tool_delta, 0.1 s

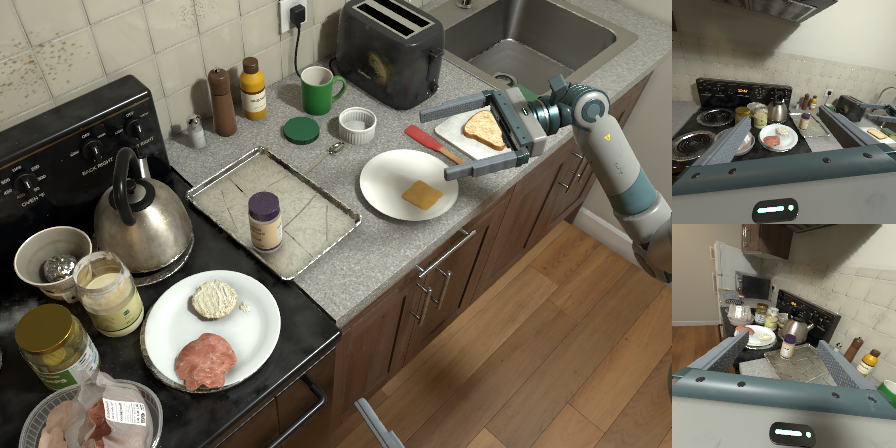R 199 686 759, -96 18 -20, -22 -6 97, 128. L -8 579 190, -49 15 86, 81 -29 51, 128. Camera 963, 2 77 64, 100 -3 0

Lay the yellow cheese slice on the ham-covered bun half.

R501501499500500500500 L507501499500500500500
